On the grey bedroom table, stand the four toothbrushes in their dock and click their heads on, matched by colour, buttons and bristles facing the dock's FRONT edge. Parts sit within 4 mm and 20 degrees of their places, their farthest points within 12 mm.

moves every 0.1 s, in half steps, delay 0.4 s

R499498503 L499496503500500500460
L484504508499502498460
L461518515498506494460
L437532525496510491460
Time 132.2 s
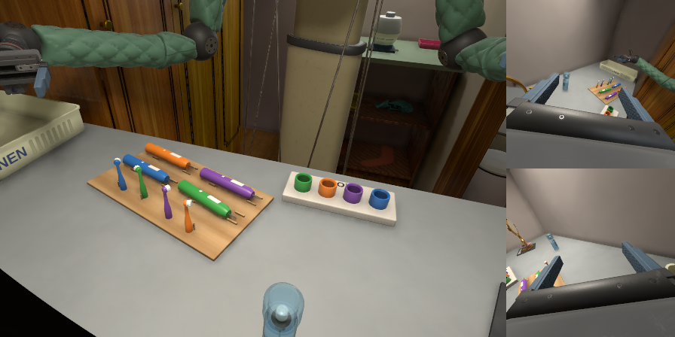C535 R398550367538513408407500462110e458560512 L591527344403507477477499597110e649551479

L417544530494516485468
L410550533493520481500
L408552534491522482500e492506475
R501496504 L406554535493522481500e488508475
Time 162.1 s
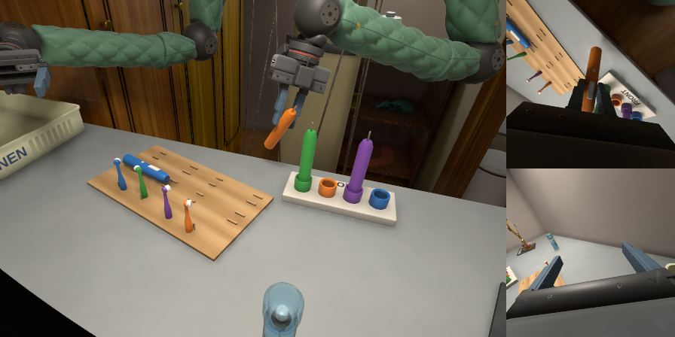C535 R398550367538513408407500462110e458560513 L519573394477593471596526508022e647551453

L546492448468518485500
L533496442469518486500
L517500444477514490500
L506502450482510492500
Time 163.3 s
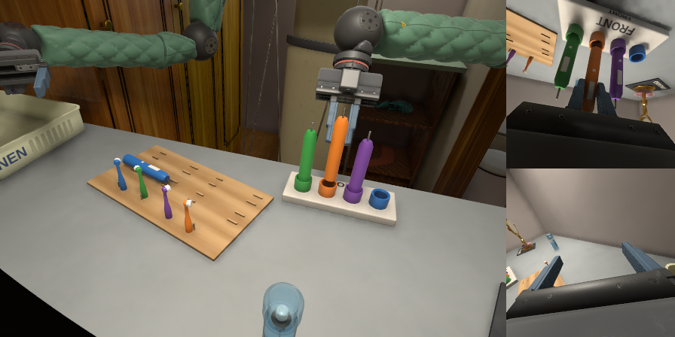C535 R398550367538513408407500462110e458559513 L541570372483575436596500474022e673530438

L498496505
hold
hold
L501504502e496500491
L500512500
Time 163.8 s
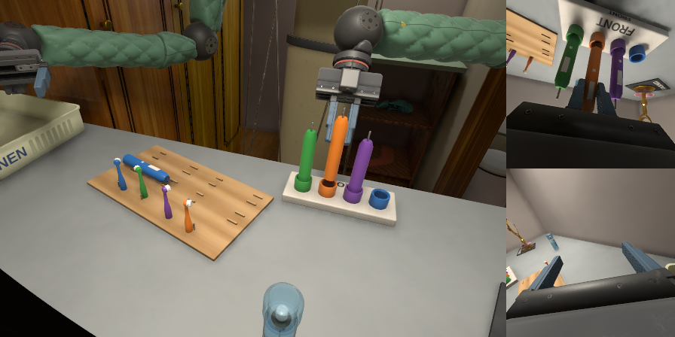C535 R398550367538513408407500462110e458559513 L541570372483575436596500474022e672530438

L498518501498500501500
L499520503
L500522504
L500526504
L499522503
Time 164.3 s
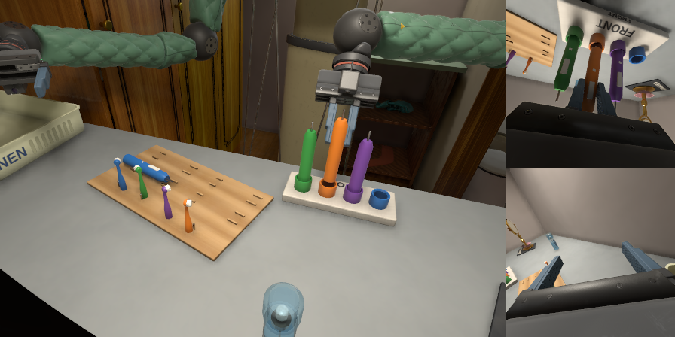C535 R398550367538513408407500462110e458560513 L541571372483575436597500474022e672530438

L499514503500500500515
L499506503
hold
hold
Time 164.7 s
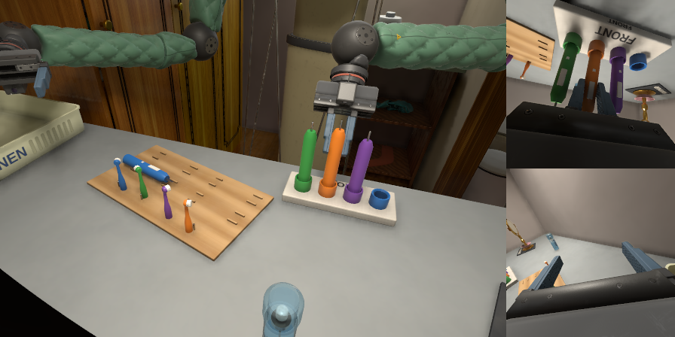C535 R398550367538513408407500462110e458560513 L541577372483574435597500474022e672532440

hold
hold
hold
hold
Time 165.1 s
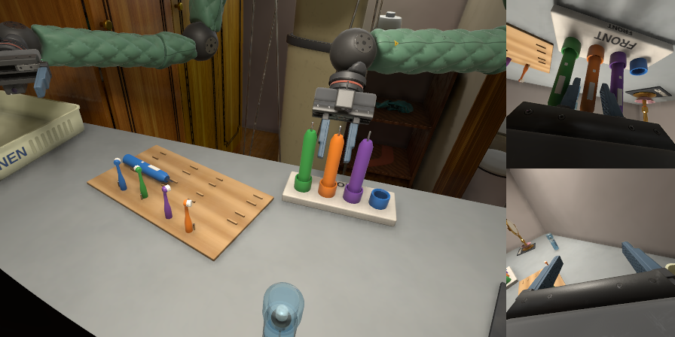C535 R398550367538513408407500462110e458559513 L541579372483574436597500474037e671532441

L507486528
L508476553503500501500e511494513
L485470572510494505500e489516521
L453472572519488510500e450548526
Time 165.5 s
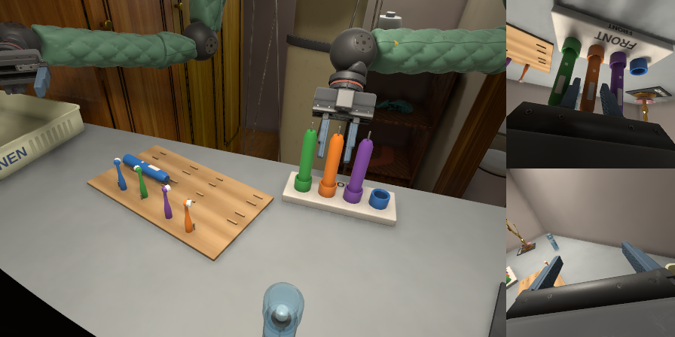C535 R398550367538513408407500462110e458559513 L541579372483575436597500474037e671532441

L418482554526484511500e408574523
L398496531531484514500e381582515
L395504511531484514500e374576507
L403508504531482514500e379566505
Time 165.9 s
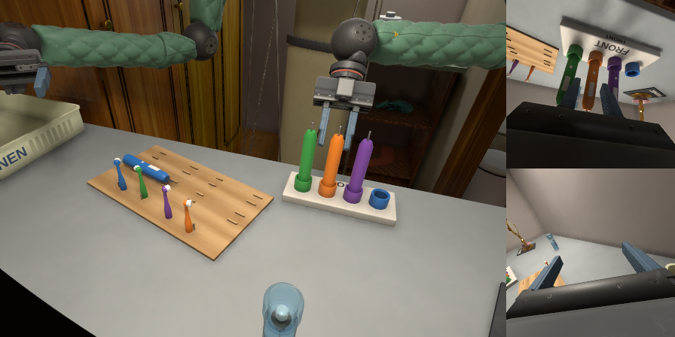C535 R398550367538513408407500462110e458560513 L541576381483576438597502475037e673532444

L408506502532482515500e381556504
L416506501532482515500e390546505
L422508498529482514500
L424508498529482514500
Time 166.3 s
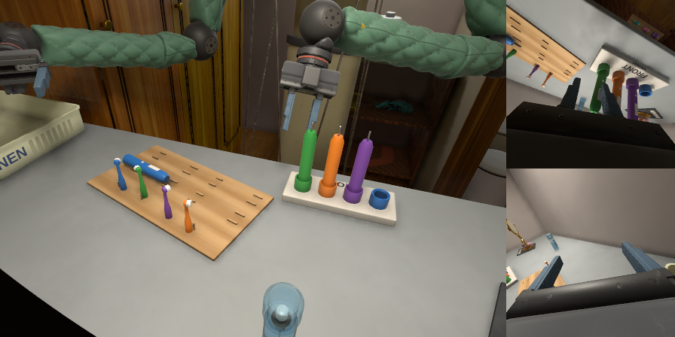C535 R397550367538513408407500462110e458560512 L522575388482586452598515488037e651548448

L426508497532482515500
L430506497532484515500
L434508496529484514500
L437508497529482514500
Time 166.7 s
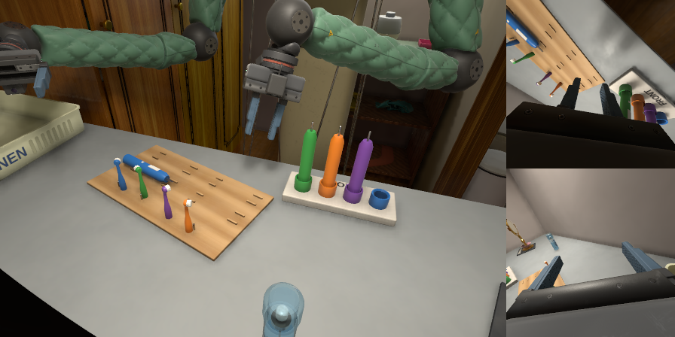C535 R398550367538513408407500462110e458560513 L503577388477593470596526506037e629558450

L442508499531482514500
L444506500529482514500
L444508500530482516500e426506510
L446508500530482516500
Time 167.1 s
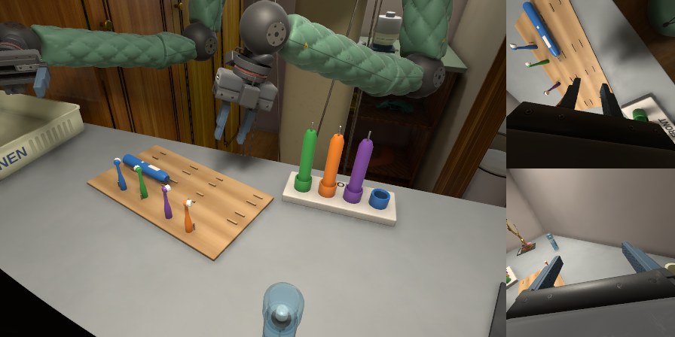C535 R397550367537513408407500462110e458560513 L488579386470595488591532525037e609563454

L450508498531482514500
L451510500531482514500
L454510499529484514500
L454510499530482516500
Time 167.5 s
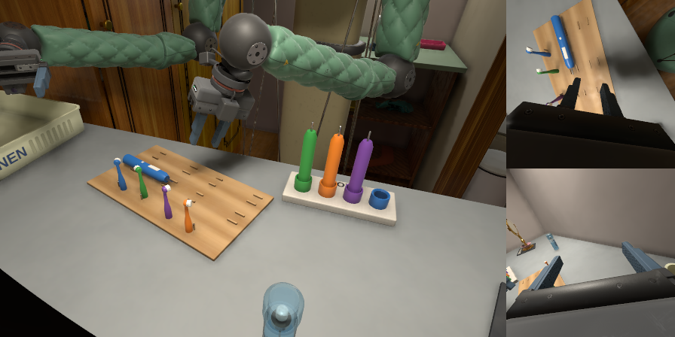C535 R397550367538513408407500462110e458560513 L475581386461592505583533544037e594565458

L459510499530482516500
L461512500529482514500
L463514499529482514500
L466516501529484512500
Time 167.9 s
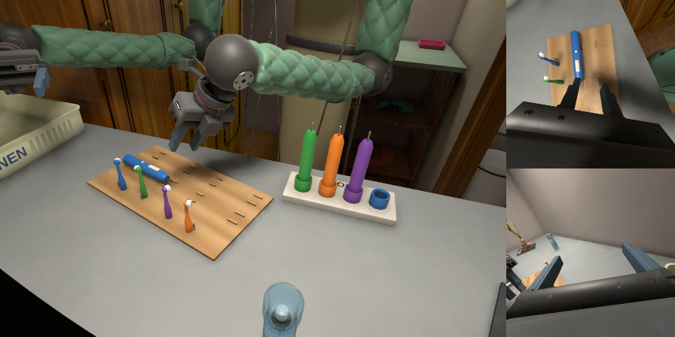C535 R397550367538513408407500462110e458560513 L465584386450584519573529561037e580565462

L470520501523488510500
L476520499516490509500
L487512501
hold
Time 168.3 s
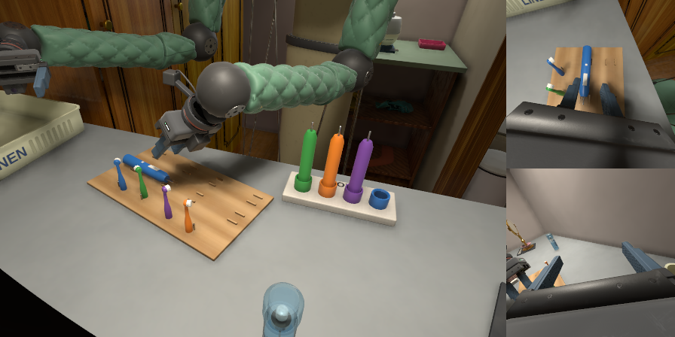C535 R397550367538513408407500462110e458560513 L455587386438573530561521576037e569564466

hold
L504498499500500500500
L502500499
L494508502e510500477
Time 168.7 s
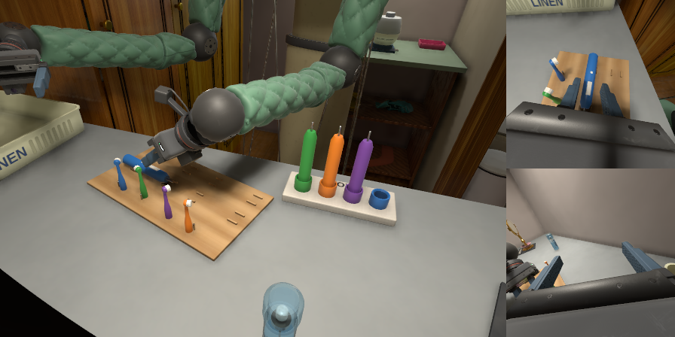C535 R397550367538513408407500462110e458560513 L450591385432565534555514582037e563563468

L488518507e523502465
L488524507e514500471
L491524506e498498484
L494522502
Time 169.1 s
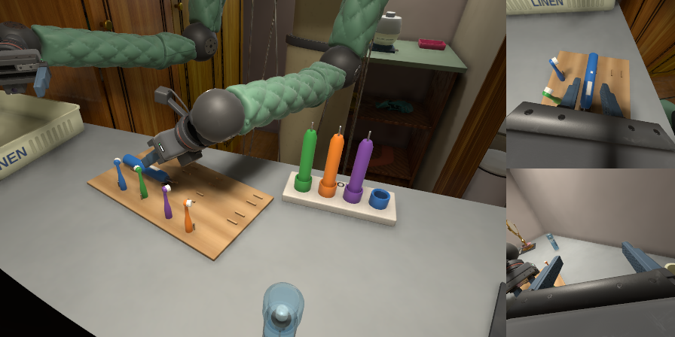C535 R397550367538513408407500462110e458560513 L450591385432565534555514582037e563563468

L498518501
hold
L503500501
L503498501500500500463
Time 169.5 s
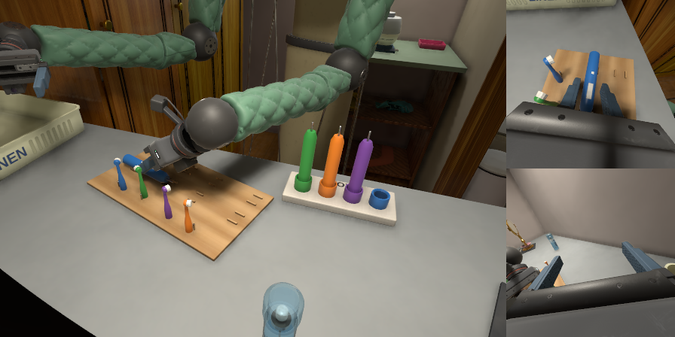C535 R397550367538513408407500462110e458560513 L447596386432565534555514582037e566564465

hold
hold
hold
L503492501
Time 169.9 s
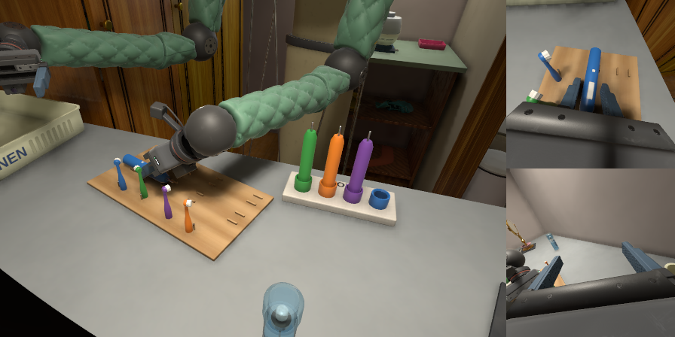C535 R397550367538513408407500462110e458560513 L447599386432565534555514582037e566564464

L510470503
L521446505
L551438510493504498500
L578442517487508494500
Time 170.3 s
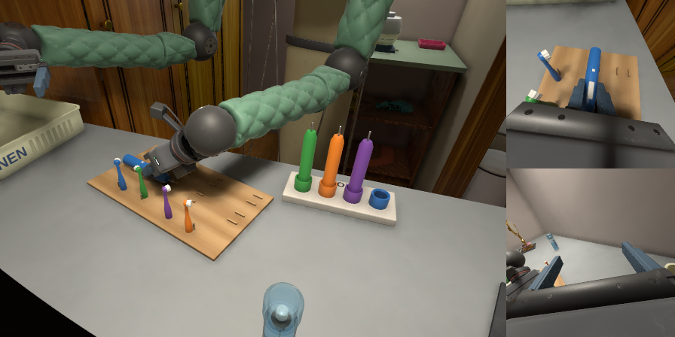C535 R397550367538513408407500462110e458560513 L447599386432565534555514582022e566564464

L594456521479512489500
L595468518471518488500
L595478518469520486500
L590482516471520486500
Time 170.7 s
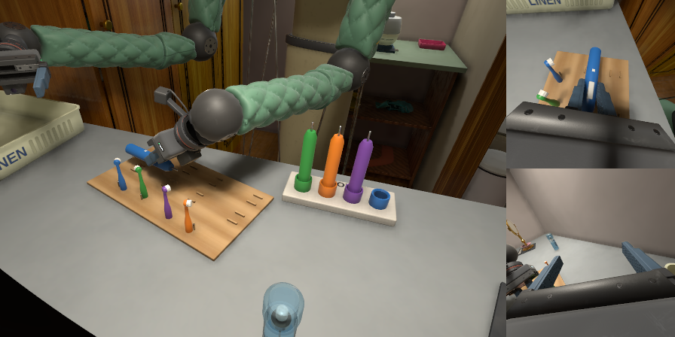C535 R397550367538513408407500462110e458560513 L451591387433566533556515582022e570564466

L595486516468518485500
L595486517468520485500
L594486515469520486500
L595486512468518485500
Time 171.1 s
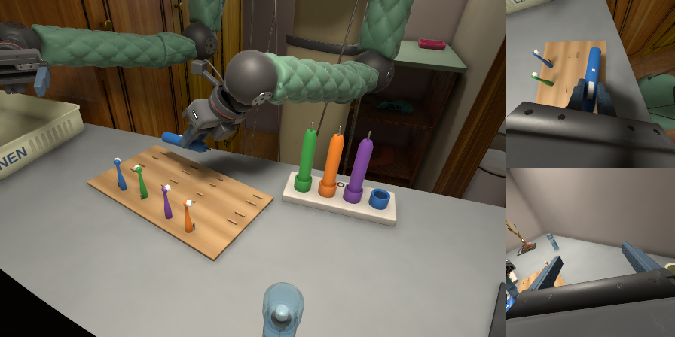C535 R398550367538513408407500462110e458560513 L470583391442577526566525571022e587565467

L596484509468518485500
L593484506469518486500
L595484501469520486500
L592484500470518484500
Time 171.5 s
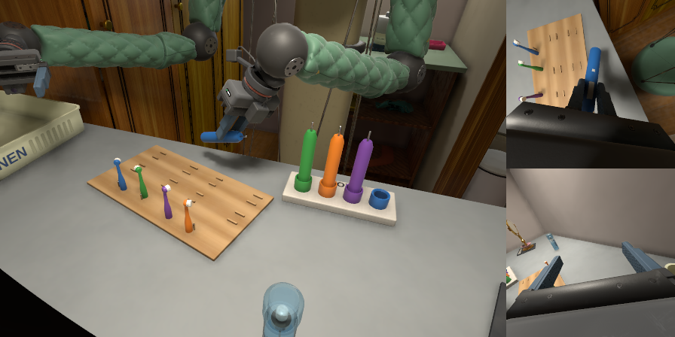C535 R397550367538513408407500462110e458560513 L490581394454588514578532554022e608564466

L591482496470518484500
L592480494468518485500e603452479
L593480491469518486500e606446480
L593480489469518486500
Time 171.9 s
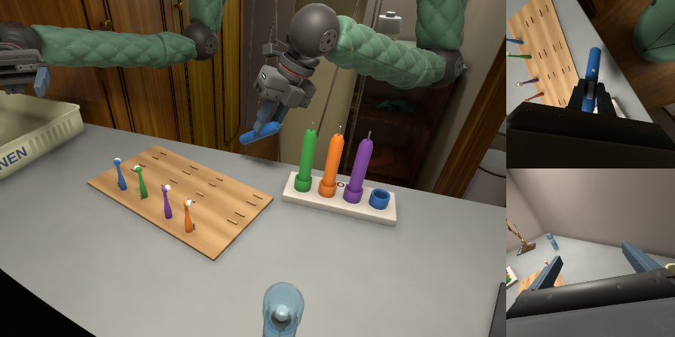C535 R398550367538513408407500462110e458560513 L510578396464593498587534535022e631558464

L593480485468518485500
L589480480468520485500
L589480474466520485500
L586482466466518485500e590420477
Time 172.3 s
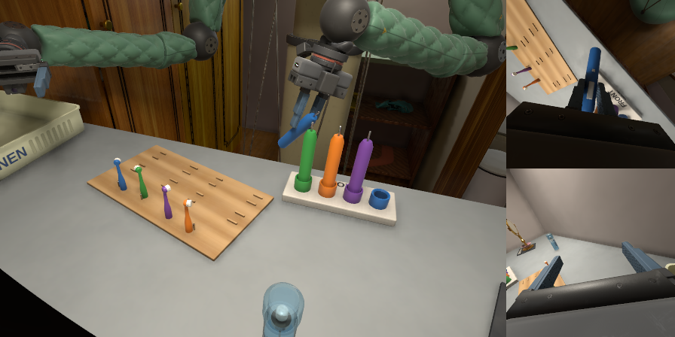C535 R398550367538513408407500462110e458559513 L529574394473595481594530516022e653548461

L580484453466518485500
L569488441468518485500
L551494428468518485500
L534500422471516486500e522464457
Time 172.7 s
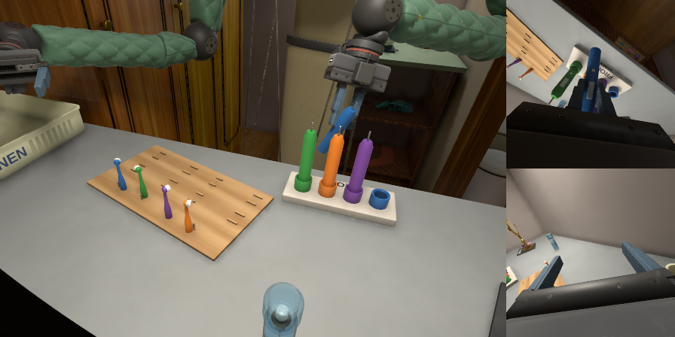C535 R398550367538513408407500462110e458560513 L548570389479591463598521496022e675533460

L515502428477512490500e507482457
L501504444484508493500
L499502470
hold
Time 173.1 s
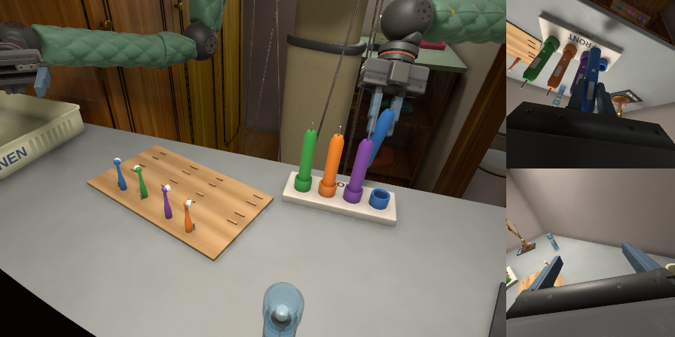C535 R398550367538513408407500462110e458560512 L563569377482582445598508480022e689518454

hold
hold
L499506503
L500514500499500498500
